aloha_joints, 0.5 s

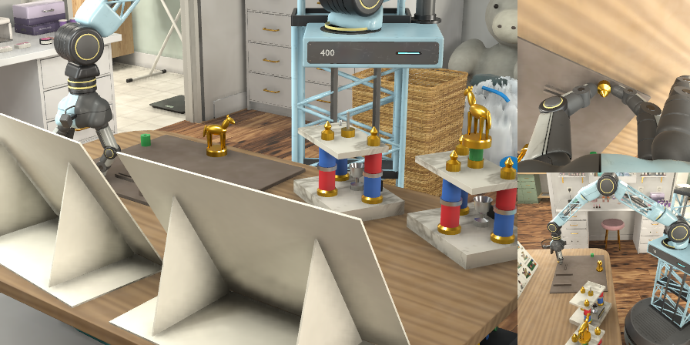R joints 43 55 -4 79 4 46 52, 622 -562 33, 0 0 -100, -18 -98 0, 23, tips 0 -24 176, 30 121 161, 0 23 178, -30 124 157. Torso joints 506. Camera 2351 1 659, -94 -10 -34, -10 99 -2
[0.742, 0.956, -0.069, 1.383, 0.077, 0.804, 0.912, 0.15, 0.000, -0.024, 0.176, 0.030, 0.121, 0.161, 0.000, 0.023, 0.178, -0.030, 0.124, 0.157, 0.506]

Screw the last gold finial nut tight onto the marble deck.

[0.741, 0.938, -0.072, 1.387, 0.077, 0.818, 0.912, 0.04, 0.000, -0.010, 0.171, 0.030, 0.110, 0.168, 0.000, 0.000, 0.170, -0.030, 0.113, 0.166, 0.506]
